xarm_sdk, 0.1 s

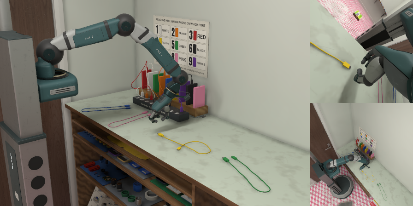R 486 -207 62, 9 17 -98, -98 18 -6, 10, tips 17 29 106, 17 65 108, 6 43 74. Base. Camera -550 -1573 732, 56 76 -32, 80 -60 -1
arm.set_servo_cartesian([486.3, -207.2, 61.9, -176.4, 10.5, -100.0])
arm.set_gripper_position(89)
arm.move_thumb(17.3, 29.3, 106.1)
arm.move_index(17.4, 65.4, 107.8)
arm.move_middle(6.2, 43.4, 74.3)
base.move(0.0, 0.0, 0.0)

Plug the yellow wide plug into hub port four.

arm.set_servo_cartesian([485.7, -207.2, 47.6, -180.7, 7.0, -105.7])
arm.set_gripper_position(93)
arm.move_thumb(17.2, 29.3, 106.0)
arm.move_index(17.3, 65.2, 107.8)
arm.move_middle(6.2, 43.5, 74.5)
base.move(-0.1, 0.0, 0.0)
